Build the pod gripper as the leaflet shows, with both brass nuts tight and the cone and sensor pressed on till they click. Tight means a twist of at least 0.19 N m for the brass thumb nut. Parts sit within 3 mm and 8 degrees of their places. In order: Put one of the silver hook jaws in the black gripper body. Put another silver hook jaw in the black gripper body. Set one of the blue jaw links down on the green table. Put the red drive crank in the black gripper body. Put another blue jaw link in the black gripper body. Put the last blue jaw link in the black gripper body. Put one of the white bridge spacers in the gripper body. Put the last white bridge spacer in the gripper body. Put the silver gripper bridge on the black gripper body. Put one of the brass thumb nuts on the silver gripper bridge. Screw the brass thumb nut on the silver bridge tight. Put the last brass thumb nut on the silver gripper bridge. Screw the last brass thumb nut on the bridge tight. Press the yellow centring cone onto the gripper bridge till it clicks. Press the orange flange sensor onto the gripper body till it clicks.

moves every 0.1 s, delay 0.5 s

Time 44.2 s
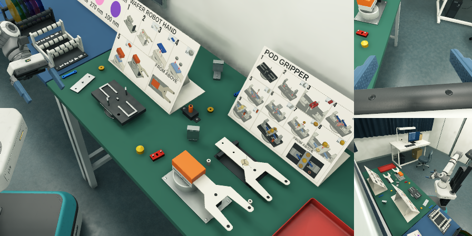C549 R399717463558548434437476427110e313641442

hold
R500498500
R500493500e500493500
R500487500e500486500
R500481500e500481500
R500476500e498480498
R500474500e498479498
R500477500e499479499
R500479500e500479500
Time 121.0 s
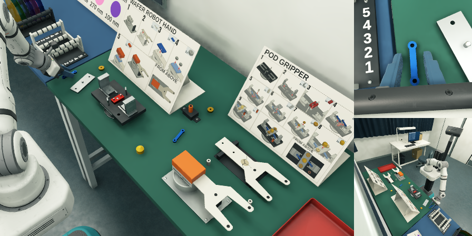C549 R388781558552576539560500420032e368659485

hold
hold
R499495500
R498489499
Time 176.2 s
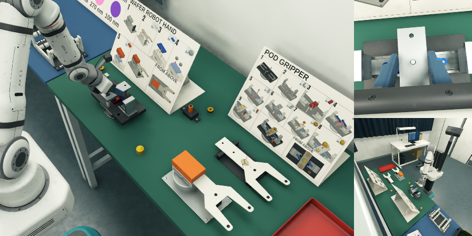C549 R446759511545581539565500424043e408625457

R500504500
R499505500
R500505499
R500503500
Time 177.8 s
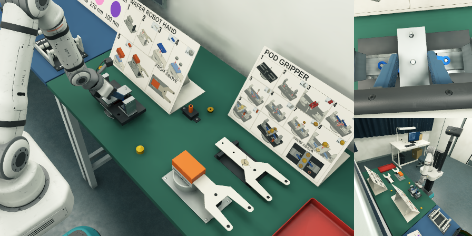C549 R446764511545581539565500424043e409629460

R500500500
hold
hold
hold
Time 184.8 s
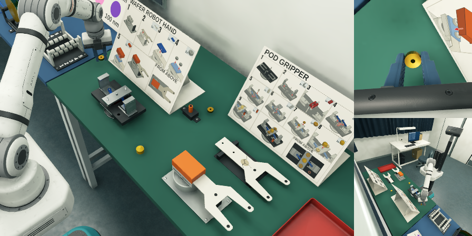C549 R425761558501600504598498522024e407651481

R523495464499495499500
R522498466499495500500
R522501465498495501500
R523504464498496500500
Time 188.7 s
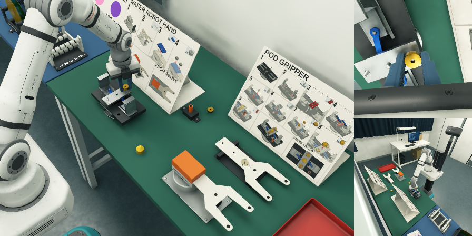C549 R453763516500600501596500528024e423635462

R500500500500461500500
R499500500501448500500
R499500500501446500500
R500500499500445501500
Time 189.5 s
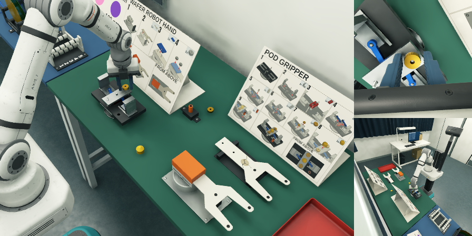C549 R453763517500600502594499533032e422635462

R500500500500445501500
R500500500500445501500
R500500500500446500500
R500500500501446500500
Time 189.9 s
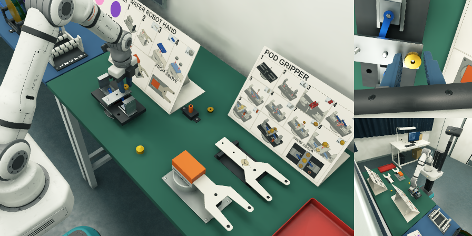C549 R453763516500600502542499591032e423635462

R500500500501445501500
R500499499500445501500
R500500499500446500500
R500500500501446500500
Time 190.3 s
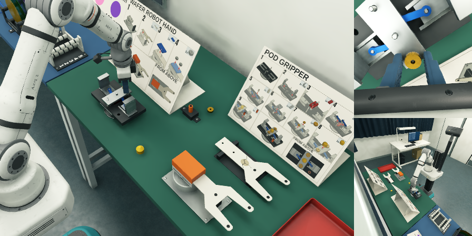C549 R453763516499600501463499593032e423635462

R500500500501445500500
R500499500500445500500
R500499500500446500500
R500500500500446501500
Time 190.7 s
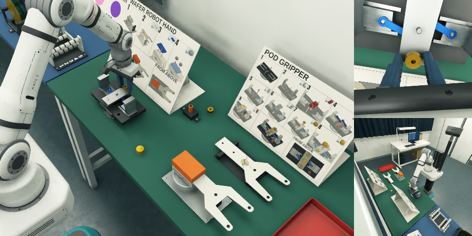C549 R453763516499600500407499537032e423635462

R500500500501445501500
R500500500501445500500
R500500500501447500500
R500500500500452500500
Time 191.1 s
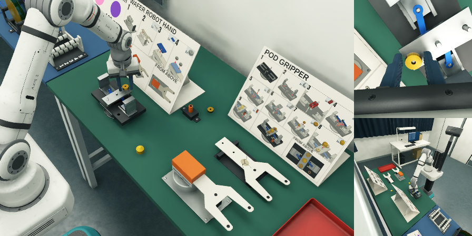C549 R453763516500600500409500459032e422635462

R500500500500458500469
R500500500500469500500
R500499499500480500500
R500499499500490500500
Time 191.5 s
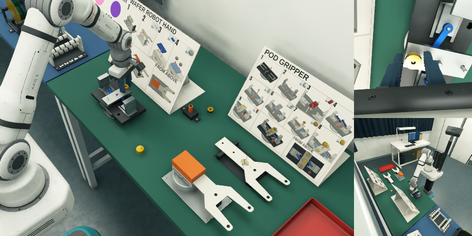C549 R453763516501600500467501406032e422635462

hold
hold
hold
hold
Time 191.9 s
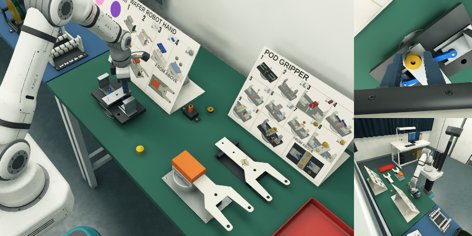C549 R453763516501600500521500402027e422635462

R500500499500522500500
R500500499500544500500
R500500500500554500500
R500500500500554499500
R500500500500554499500
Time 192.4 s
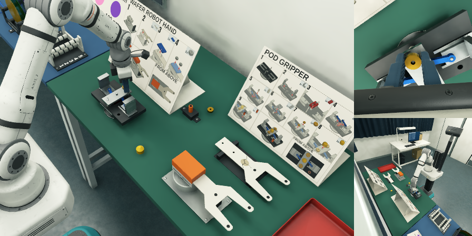C549 R453763516501600500526500403024e422635462

R500500500500554499500
R500500500500555499500
R500500500500555499500
R500500500500554499500
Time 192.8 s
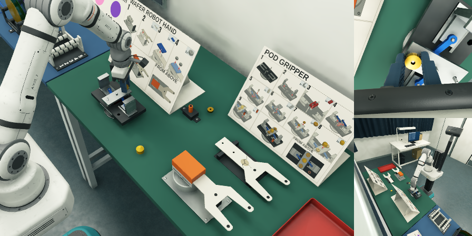C549 R453763516501600500456501410024e422635462

R500500501500554499500
R501500501500554499500
R501500501500554499500
R501500500500555499500
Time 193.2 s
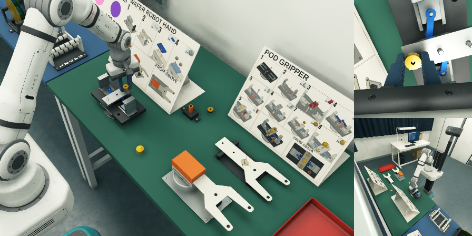C549 R453763516501600500405501469024e422635462

R501500500500555498500
R501500500500554498500
R501500500500554499500
R501500500500554499500
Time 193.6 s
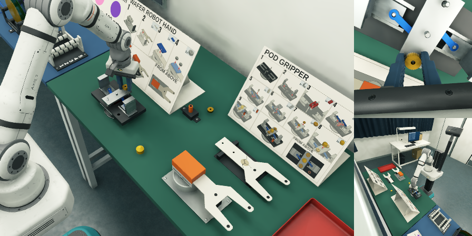C549 R452763516500600500411500547024e422635462

R502500500500555499500
R502500500500555499500
R501500499500554499500
R501500499500554499500
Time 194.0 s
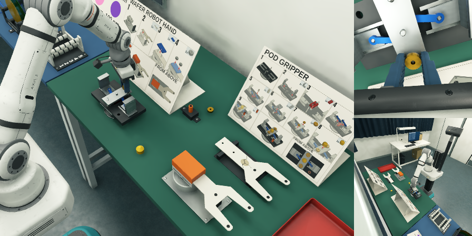C549 R452763516501600500472500596024e422635462

R501500499499554499500
R501500499499555499500
R501500499500554499500
R501500499500548499500
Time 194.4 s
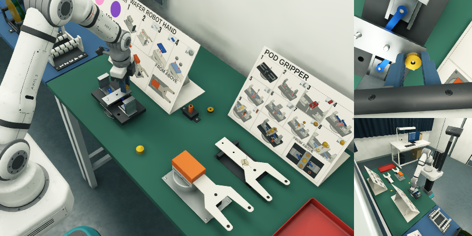C549 R452763516501600500550499587024e422635462

R501500499500541499510
R501500499500531499507
R501500499500517499500
R500499499500488500500
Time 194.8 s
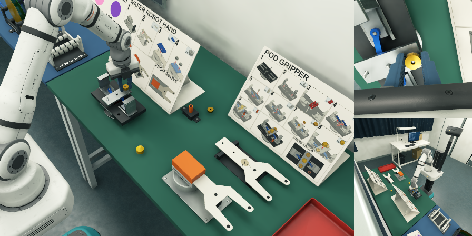C549 R453763517500600500597500524024e422635462

R499499500500461500500
R500500500500448500500
R500500500500445501500
R500500500500445501500
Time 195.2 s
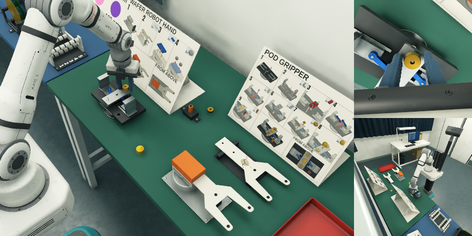C549 R453763516501600501598500479032e423635462

R500500500500446501500
R500500499500446500500
R500500500500445500500
R500499500500445501500
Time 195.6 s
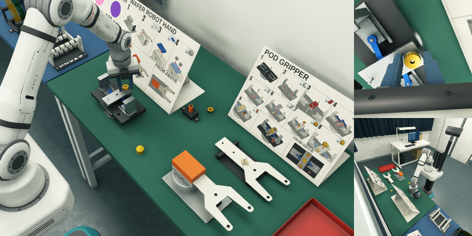C549 R453763516501600500590499544031e422635462

R500499500500446501500
R500500500500446500500
R499500500500445500500
R499500500500445501500
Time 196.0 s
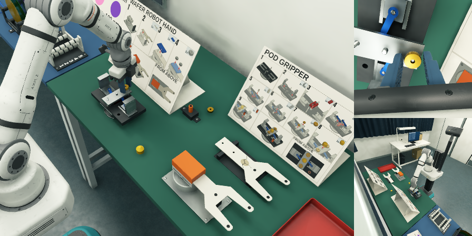C549 R453763516501600500530499595031e422635462

R500500499500446501500
R501500499500446500500
R500499500500445500500
R499499500500445500500
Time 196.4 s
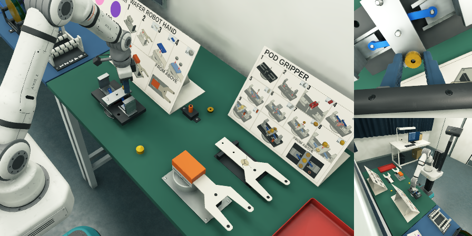C549 R453763516501600500452500588031e422635462

R500500500500446500500
R500500500499446501500
R500500500499445501500
R500500500500445501500
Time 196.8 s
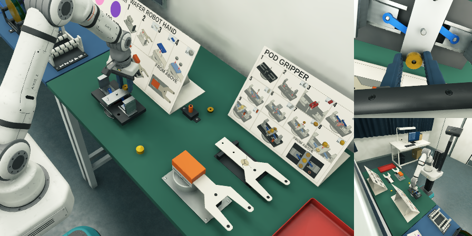C549 R453763516501600501403501526031e422635462

R500500500501446500500
R500500500501446500500
R500500500500446500500
R500500500500451501500
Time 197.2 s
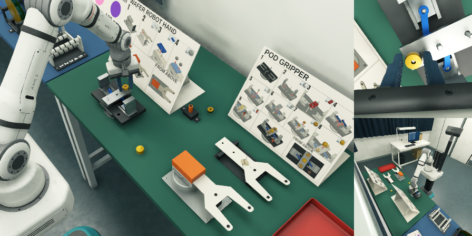C549 R453763516501600500415501448031e422635462

R500499500500458501469
R500499499500469500500
R500500499500480500500
R499500500500490500500
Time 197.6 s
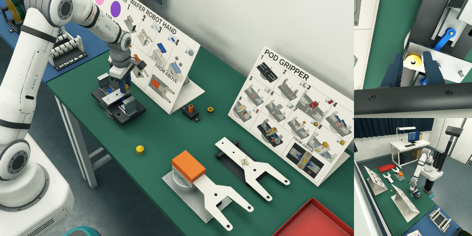C549 R453763516501600501478501402031e422635462

hold
hold
hold
hold
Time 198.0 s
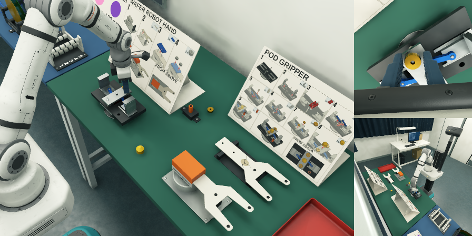C549 R453763516501600501526500403030e422635462

R500500499500522500500
R500500499500545500500
R500500500499554500500
R500500500499554499500
R500500500499555499500
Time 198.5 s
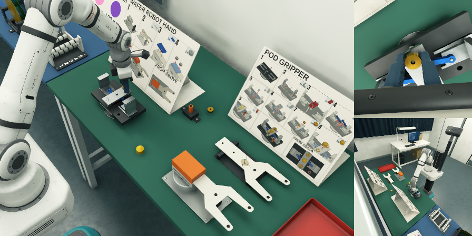C549 R453763516501600501529501404024e422635462

R500500500500555500500
R500500500500555500500
R500500500500555500500
R500500500500554499500
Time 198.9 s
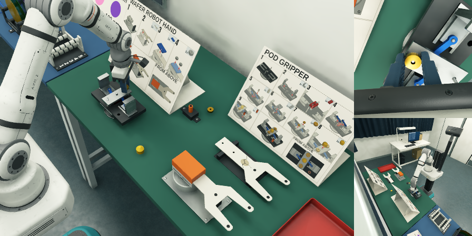C549 R453763516501600501458501409024e422635462

R500500500499554499500
R500500500500555500500
R501500500500555499500
R501500500500554499500
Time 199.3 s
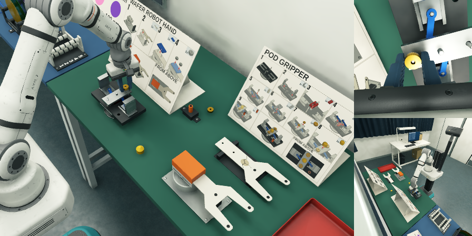C549 R453763516500600501405500468024e423635462

R501500500500554499500
R501500500500555499500
R501500500500555499500
R501500500500555500500
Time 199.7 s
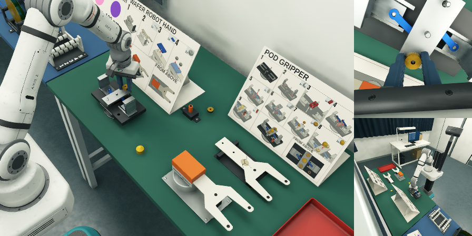C549 R453763516500600501411500546024e423635462

R501500500499554500500
R501500500499554499500
R501500500499555499500
R501500500500555499500
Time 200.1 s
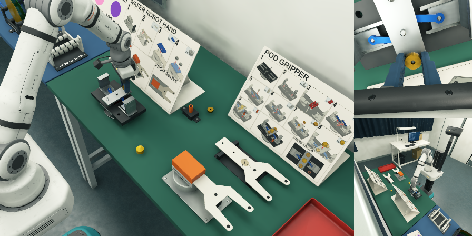C549 R452763516500600501472499596024e422635462

R501500499500555499500
R501500499500554499500
R501500499500553499500
R501500499500549499500
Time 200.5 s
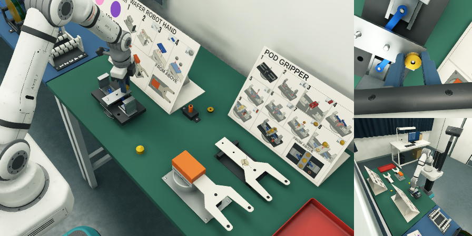C549 R452763516500600501550499587024e422635462

R501500499499542499510
R501500499499531500507
R501499499500517500500
R501499499500488499500
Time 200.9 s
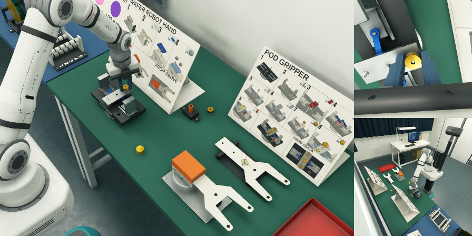C549 R453763517500600501597499525024e423635462

R500499499500461500500
R500499499500447500500
R501500499500444500500
R500500500500445500500
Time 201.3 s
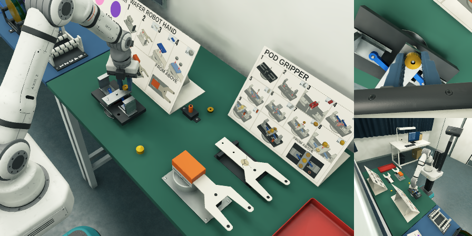C549 R453763517500600501598500479024e423635462

R500500500500446501500
R500500500500445501500
R500500500500445501500
R499500500500446501500
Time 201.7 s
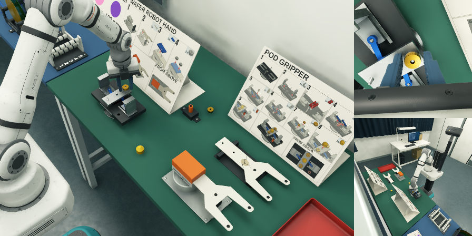C549 R453763516501600501590499544031e422635462

R499499500500446500500
R500499500501445500500
R500500500500445501500
R500500499500446501500
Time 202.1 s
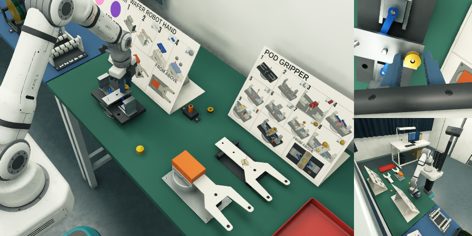C549 R453763516500600501530499595031e423635462

R500500500500446501500
R500499500500446500500
R500500500500445500500
R500500500500445500500
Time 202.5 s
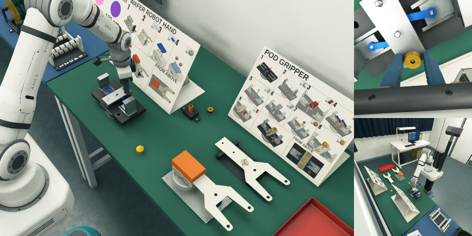C549 R453763516500600501452500588031e423635462

R500500500500446501500
R500500500500446501500
R500500500501446500500
R500499500501445500500
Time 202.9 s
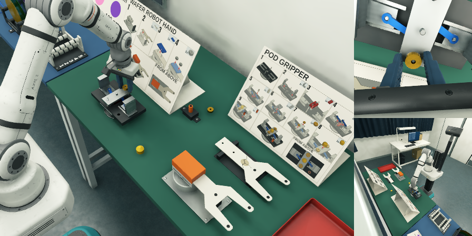C549 R453763516500600500403500526031e422635462

R500499499500445500500
R500500499500446501500
R500500500500447501500
R500500500500451500500
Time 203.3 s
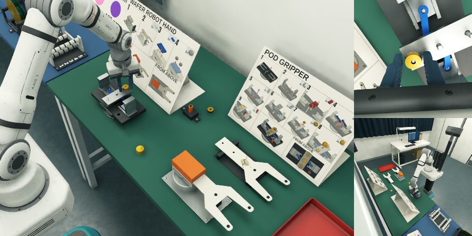C549 R453763516500600501414501449031e423635462

R500500500500458500469
R500500500500469500500
R500500500500480500500
R500499499500490500500
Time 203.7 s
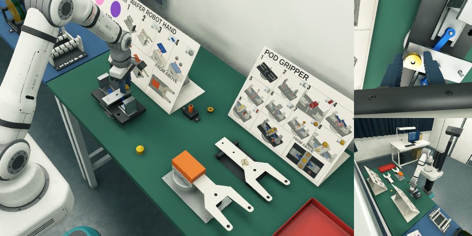C549 R453763516500600500477500403031e423635462

hold
hold
hold
hold
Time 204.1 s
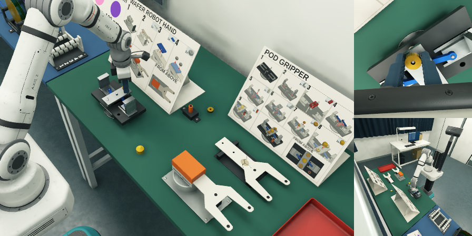C549 R453763516501600500525500403024e422635462

R500500499500523500500
R500500499500545500500
R500500499500554499500
R500500500500554499500
R500500500500554499500
R500500500500555499500
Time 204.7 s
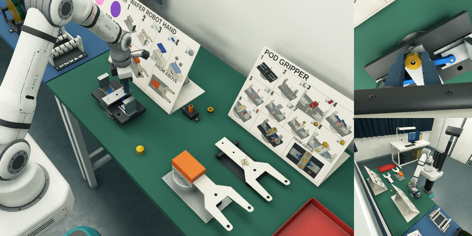C549 R453763516501600500524500403024e423635462

R500500500500555499500
R500500500500554499500
R500500500500554499500
R500500501500555499500
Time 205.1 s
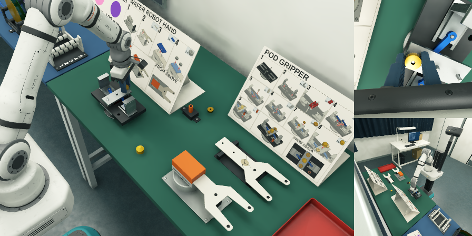C549 R453763516501600500449501414024e422635462

R501500501500555499500
R501500501500554499500
R501500500500554499500
R501500500500555499500
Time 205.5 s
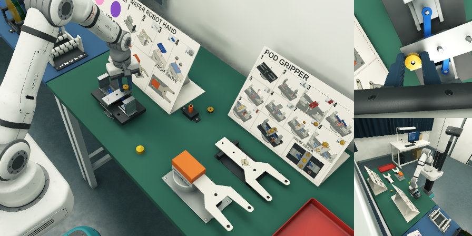C549 R453763516501600500403501478024e422635462

R501500500500555498500
R501500500499555498500
R501500500499554499500
R501500500500554499500
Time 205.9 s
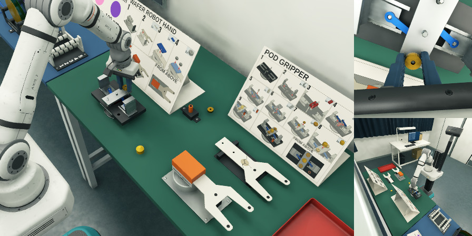C549 R452763516500600500416500555024e423635462

R501500500500555499500
R501500499500555499500
R501500499500555499500
R501500499500554499500
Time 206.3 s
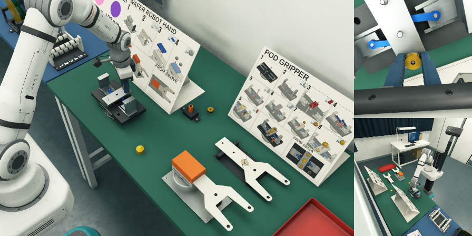C549 R452763516501600500482500598024e422635462

R501500499500554499500
R501500499500554499500
R501500499500549499500
R501500499499542499510
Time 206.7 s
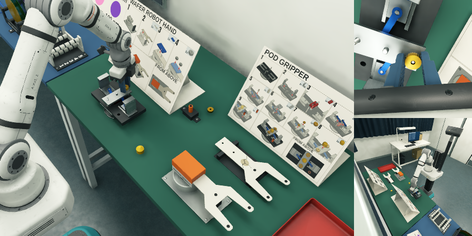C549 R452763517500600500559500581024e422635462

R501500499499531499507
R500499499500517499500
R499499500500488500500
R500499500500461501500
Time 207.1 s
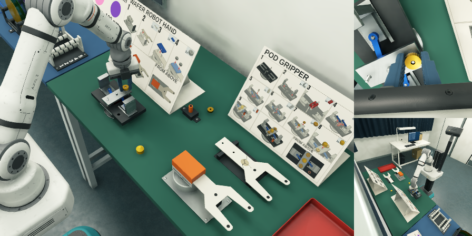C549 R453763517500600501599500515024e423635462

R500500500500448501500
R500500500500445500500
R500500500500445500500
R500500500500445501500
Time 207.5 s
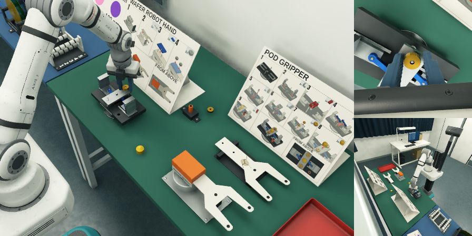C549 R453763516501600500598500480031e422635462

R500500499500445501500
R500500499500446501500
R500499500500446501500
R500500500500445501500
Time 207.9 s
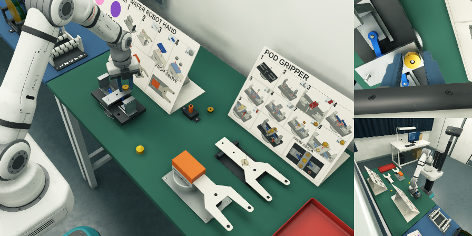C549 R453763516501600500585499553031e422635462

R500500500500445501500
R500500500500446501500
R500499500500446501500
R500500500500445500500
